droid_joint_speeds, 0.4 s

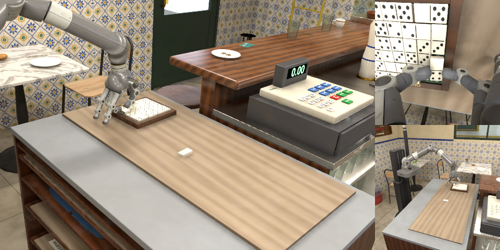R joints -52 61 -55 85 39 67 129, 689 213 50, 11 4 -99, -95 -28 -12, 18, tips 0 -23 158, 30 113 167, 0 18 160, -30 112 167. Torso joints 826. Base. Camera 80 -1200 738, 49 75 -44, 85 -52 7

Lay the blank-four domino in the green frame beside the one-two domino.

[0.01, 0.02, 0.01, 0.00, 0.02, -0.02, -0.01, 0.88, 0.000, -0.009, 0.003, 0.000, 0.001, 0.002, 0.000, 0.007, 0.003, 0.000, -0.004, 0.004, 0.000, 0.000, 0.000, 0.000]
